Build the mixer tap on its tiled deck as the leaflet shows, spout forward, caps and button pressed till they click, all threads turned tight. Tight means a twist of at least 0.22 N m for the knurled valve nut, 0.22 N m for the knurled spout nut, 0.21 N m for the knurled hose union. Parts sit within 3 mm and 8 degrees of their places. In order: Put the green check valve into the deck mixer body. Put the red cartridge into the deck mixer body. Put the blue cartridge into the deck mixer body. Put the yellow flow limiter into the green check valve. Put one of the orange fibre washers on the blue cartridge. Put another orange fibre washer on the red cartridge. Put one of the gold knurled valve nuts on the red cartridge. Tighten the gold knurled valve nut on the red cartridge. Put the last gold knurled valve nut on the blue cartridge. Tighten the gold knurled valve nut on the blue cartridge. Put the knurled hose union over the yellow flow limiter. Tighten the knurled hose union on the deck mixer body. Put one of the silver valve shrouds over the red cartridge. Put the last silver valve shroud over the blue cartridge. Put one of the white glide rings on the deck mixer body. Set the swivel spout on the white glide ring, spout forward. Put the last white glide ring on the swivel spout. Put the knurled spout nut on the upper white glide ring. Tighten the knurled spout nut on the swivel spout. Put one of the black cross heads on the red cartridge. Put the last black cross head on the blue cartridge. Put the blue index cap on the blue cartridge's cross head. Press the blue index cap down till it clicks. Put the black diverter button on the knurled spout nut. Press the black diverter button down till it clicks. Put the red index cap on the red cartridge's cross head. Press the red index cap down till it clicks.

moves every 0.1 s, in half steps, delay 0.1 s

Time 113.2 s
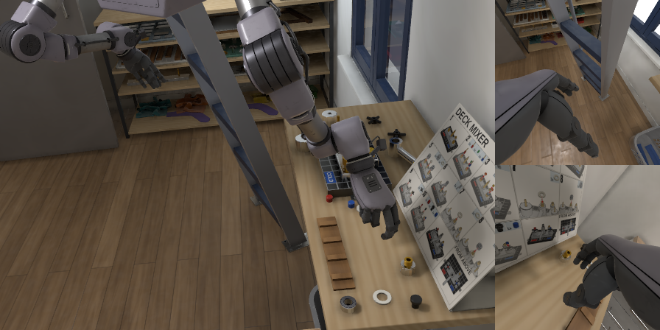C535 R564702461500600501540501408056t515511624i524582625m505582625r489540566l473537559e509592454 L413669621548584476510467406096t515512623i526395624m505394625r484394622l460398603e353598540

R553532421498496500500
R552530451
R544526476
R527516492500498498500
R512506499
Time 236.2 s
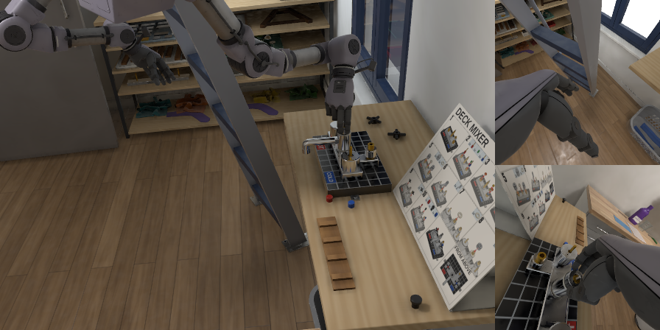C535 R558687557500600500489500401032t514522624i522569625m505569625r488543556l472540551e488626544 L417669625539584463481468407096t515512623i526395624m505394625r484394622l460398603e336599565

R498502501500392500500m500505500r500499505l501498505
R498500501499392498500t501497500i500502501r500499505l501497506
R498500501499392498500t500500501r500499506l500498505
R496502502500390500500r500499505l500500504
R499500503502400499500t500502500i500500499r500499504
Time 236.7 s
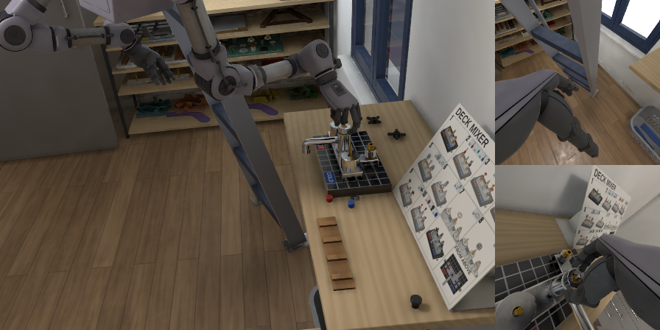C535 R558688557499600500570500428042t515517624i523574626m505574625r488541561l473537556e470633534 L417669625539584463481467407096t515512623i526395624m505394625r484394622l460398603e336599565

R501498502501436497500
Ri500501500r500499501l500500501
hold
Rr500500501
R499500498500494500500t500501501i500498500m500499501
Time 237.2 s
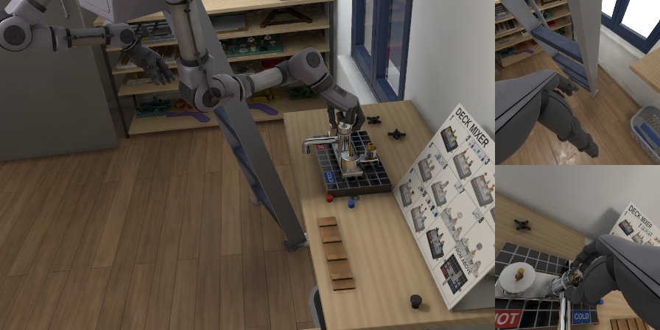C535 R558688558500600499595500468040t515519624i523575626m505575625r489540566l473538559e463635526 L417669625539584463481468407096t515512623i526395624m505394625r484394622l460398603e336599565

R498502501500464500500t500505500i500495499m500496500
R498502501500438500500t500508500i499494499m500492500
R499500498500456500500t500506500i500495500m500495500
R502498499502488499500t500504500i500497500m500495500
R501500502502512499500t500501499i500501500m500499500
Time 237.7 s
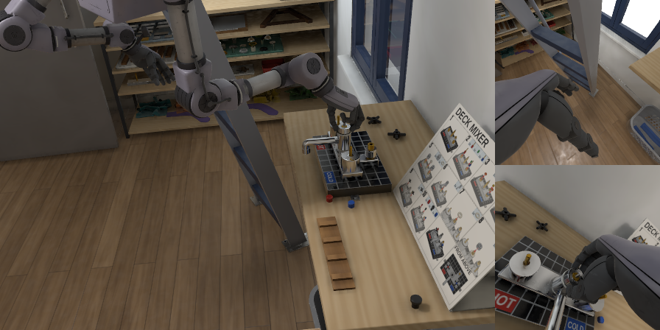C535 R557688557500600499600500497031t515524625i523570625m505569625r489540566l473538559e461636520 L416669625539584463481467407096t515512623i526395624m505394625r484394622l460398603e336599565

R500500500500524500500t501517495i500494498m500493497r500500498l500500499
R502500499500544500500t503532488i499487496m500486494r500500497l500500497
R502500499500562500500t504536486i499484495m500483493
R502500499500570500500t504534487r500500497
R504498498500570500500t505537484i499483495m500482492r500500497l500500498
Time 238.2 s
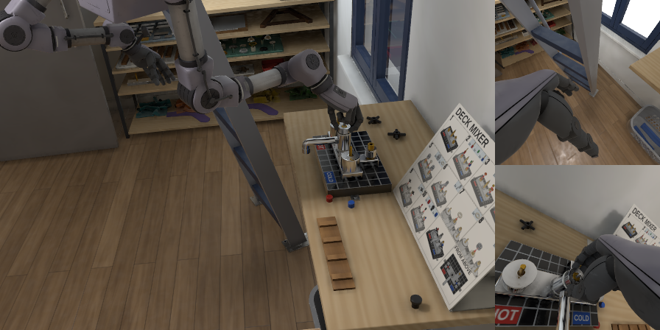C535 R557688558500600500592500461026t514526624i522568624m505568625r489540563l473538557e464635528 L416669625539584463481468407096t515512623i526395624m505394625r484394622l460398603e336599565

R503498497500570500500t506539483i499482495m500481492l500500498
R503500497498572501500r500500497l500500498
R503500497498574501500t506538483i499483494m500482492l500501498
R501500497500572500500t505536485i499485495m500484493r500501497l500501498
R500500496500572500500t505533487i499487496m500485494r500501497l500501498
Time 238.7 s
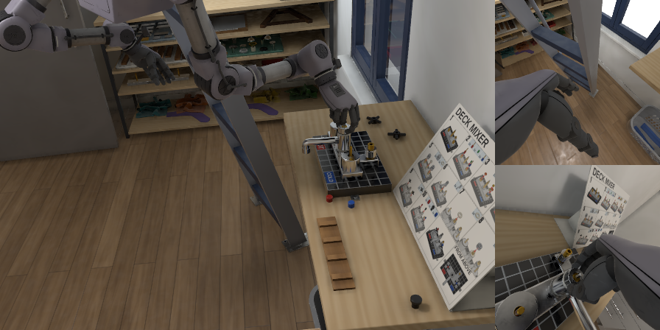C535 R558688558500600500556500417026t514526624i522567625m505567625r489540560l473538554e473632537 L416669625539584463481468407096t515512623i526395624m505394625r484394622l460398603e336598565

R500500496501572502500t505531488i499488496m500486494l500501498
R500500496501574502500t505529490i499489497m500487495r500501498
R500500496501574502500t504528490l500501499
R500500496499574503500t504527490i499490497m500488495r500502499l500501499
R500500496499568503500t504527491
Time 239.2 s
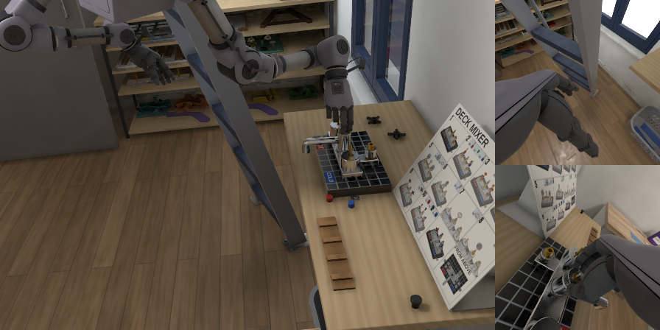C535 R558688557501600500494500400026t515526624i522567625m505567625r488542556l472539552e489626544 L417669625539584463481468407096t515512623i526395624m505394625r484394622l460398603e336598565

R500498496501544502500
Rt504529490i499489497m500487495
Rt504530489i499488497
hold
Rt503523493i499491498m500490496
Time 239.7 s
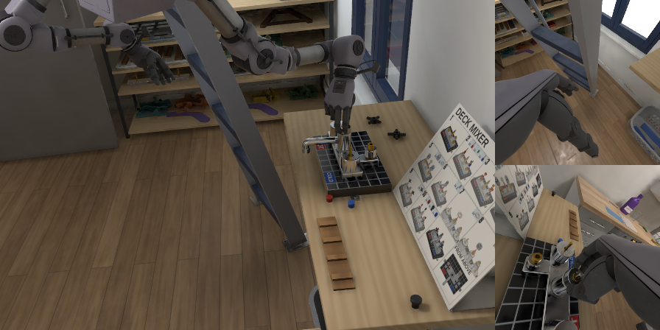C535 R558688557500600500462500408027t515526624i522567625m505567625r488543556l472540551e497622546 L417669625539584463481468407096t515512623i526395624m505394625r484394622l460398603e336599565

R500498496500496500500t501508498i500497499m500496499
R500498496500492500500t500499500i500501500m500501500
R501498497500488500500
R501500497501478502500i500501500
R500502500501448502500t500501500i500502500m500501500
R498502501500414500500t500499500i500504500m500503500
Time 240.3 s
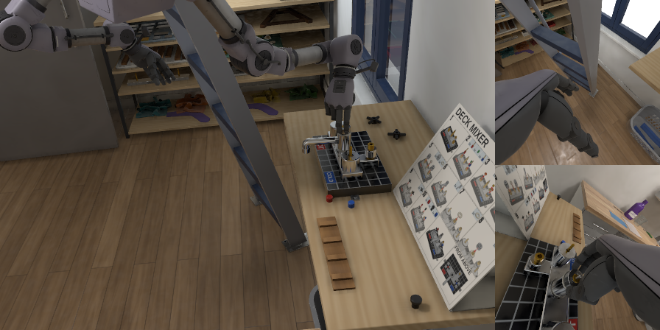C535 R558688557500600500471500404031t515522624i522568625m505568625r488543556l472540551e495623545 L417669625539584463481468407096t515512623i526395624m505394625r484394622l460398603e336599565

R496502502500396500500t500495499i501506500m500507500r500499503l500499502
R496502502500390500500m500507500r500499505l501498505
R501500502500392500500t500497500m500503500r500499505l501498507
R498500501499392498500t500500501r500499505
R498500501501392497500r500499505l500500504
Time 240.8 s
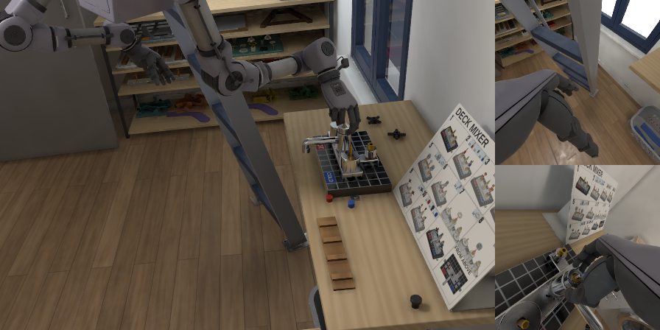C535 R558688557499600500561500421042t515518624i523574625m505575625r488542560l473538556e470633534 L416669625539584463481467407096t515512623i526395624m505394625r484394622l460398603e336599565

R496500502502398499500r500499504l500500502
R498498501501434497500t500501500r500499503
R501498502501474497500r500499502
hold
hold
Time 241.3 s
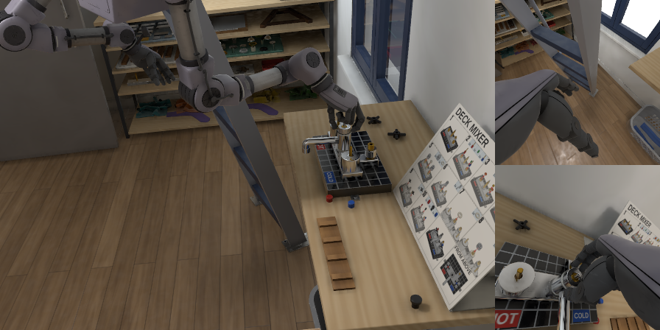C535 R557688558500600500595500468040t515519625i523574625m505574625r489540566l473538559e463635525 L417669625539584463481468407096t515512623i526395624m505394625r484394622l460398603e336599565

R500502500500464500500t500503500m500499501
R500502500500436500500t500506500i500496501m500495501
R498500496500454500500i499493500m500492500
R500498500500488500500t500505499i499491500m500494499
R501500502500510500500t500500499i500495500m500494500
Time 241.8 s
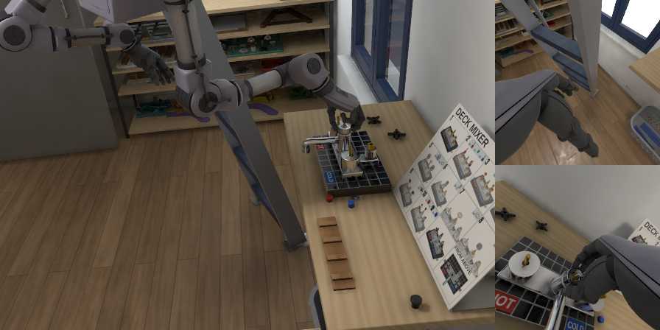C535 R557688557500600500600500497031t515523625i523570625m505569626r489540566l473538559e461636520 L417669625539584463481467407096t515512623i526395624m505394625r484394622l460398603e336599565

R501500502502524499500t501507499m500497499
R500500500500544500500t503524493i499491497m500490496r500500498l500500498
R500500500500562500500t505538485i499484494m500484492r500500497
R503500501500572500500t505541482i498480493m500481491l500500497
R503500501500572500500t506540482r500500497
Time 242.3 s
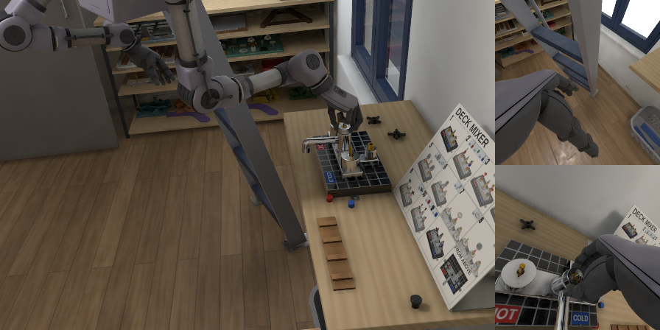C535 R557688557500600500595500468026t514526624i522568625m505566625r489540565l473538558e463635525 L416669625539584463481468407096t515512623i526395624m505394625r484394622l460398603e336599565

R504498500500570500500i498480493r500500497l500500498
R504498498500572500500t507538483m500482492l500500498
R504498498500572500500t506534486i499483494m500484493r500500497l500500498
R504500498498574501500t506530489i499485496m500486495l500501498
R504500498498574501500t506527491i499487496m500487495r500501497l500501498
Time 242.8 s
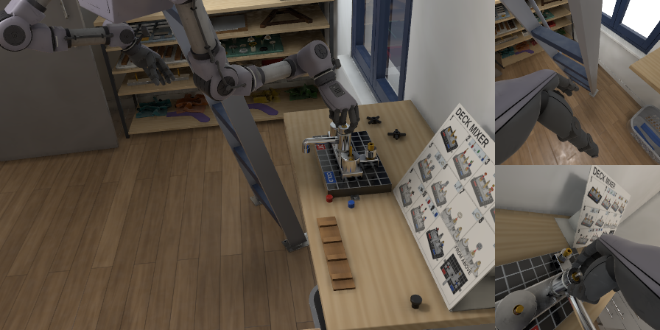C535 R557688557500600501550501413026t513526624i522567625m505566625r489540560l473538554e476631539 L416669625539584463481468407096t515512623i526395624m505394625r484394622l460398603e336598565

R503498497500572500500t506525492i499488497m500489496r500501497l500501498
R505500496500574500500t505523493i499488497l500501498
R505500496500572500500t504522493i499489497m500490496r500501498
R505500496500572500500l500501499
R504500494501568502500t505524493r500502499l500501499
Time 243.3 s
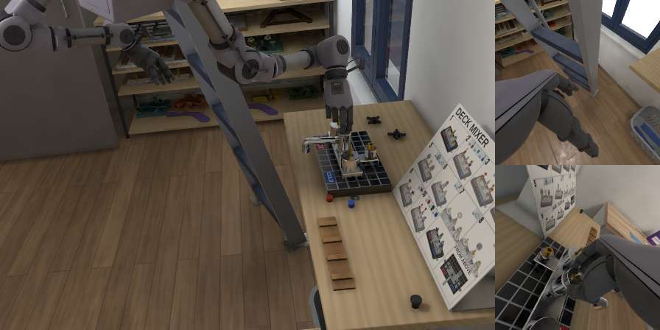C535 R557688557501600500488500401026t514525624i522568625m505566625r488542556l472539552e492625545 L416669625539584463481468407096t515512623i526395624m505394625r484394622l460398603e336598565

R504498494499546503500t505528490i499486496m500488495
Rt506532488i499485495m500486494
hold
Rt506533488i499485495
Rt505525492i499488497m500489496
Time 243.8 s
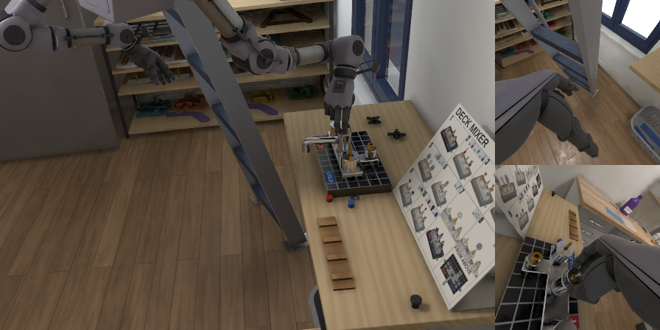C535 R557688557500600500462500407026t514525624i522567625m505566625r488543555l472540551e497622546 L416669625539584463481468407096t515512623i526395624m505394625r484394622l460398603e336599565

R502498495500496500500t502509498i500496499m500496499
R502498495500492500500t500499500i500501500m500501500
R505498496500488500500
R503498497500480500500i500501500m500501500
R502500499500448500500t500501500i500501500m500501500
R500502500500414500500t500499500i500503500m500503500
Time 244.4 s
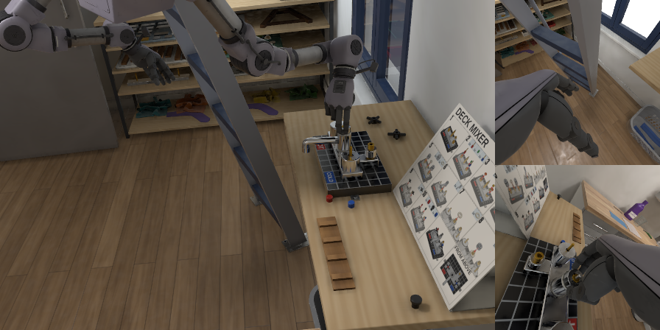C535 R558688557500600500474500403031t514522624i522568625m505568625r488543555l472540551e492624545 L417669625539584463481468407096t515512623i526395624m505394625r484394622l460398603e336599565

R498502501500396500500t501496499i501506500m500506499r500499503l500499502
R498500501499392498500m500506499r500499505l500499504
R499500503499394498500t501496499m500504500r500499506l500499505
R498500501500392500500t501499500r500499505l500499505
R498500501502394499500t500501501r500499505l500499504
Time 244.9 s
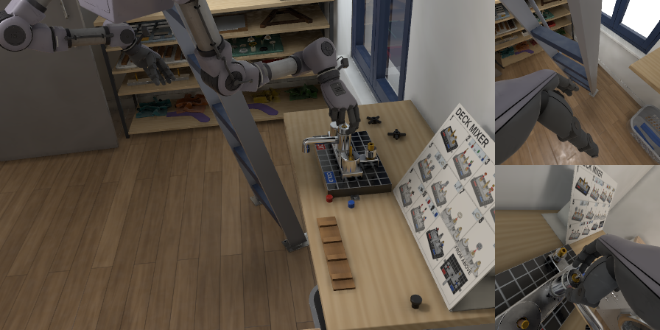C535 R558688557499600500554500416041t515518624i523574625m505574625r488542560l473539554e474632537 L417669625539584463481467407096t515512623i526395624m505394625r484394622l460398603e336599565

R500500500501402497500r500498504l500499504
R500500500501436497500
R500500500501474497500r500499502
hold
hold
